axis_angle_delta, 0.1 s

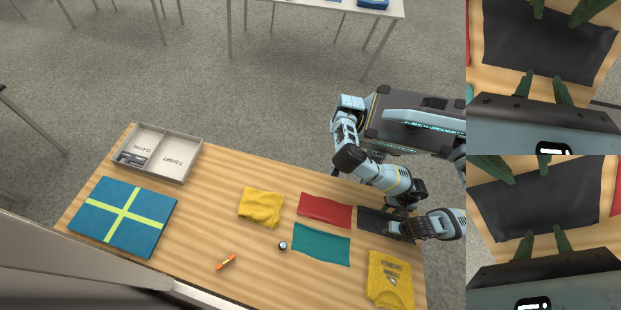R 430 49 47, 12 1 -99, 4 -100 0, 40. L 532 57 45, -14 0 -99, -4 100 1, 40. Base. Camera 1008 -519 1136, -51 -19 -84, -32 95 -2

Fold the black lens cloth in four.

right position: -0.1 0.4 -0.1; rotation: 0.18 -0.25 -0.95 2.1
left position: -0.3 -0.3 -0.2; rotation: -0.19 0.19 -0.96 2.6
base: 0.0 0.0 0.0
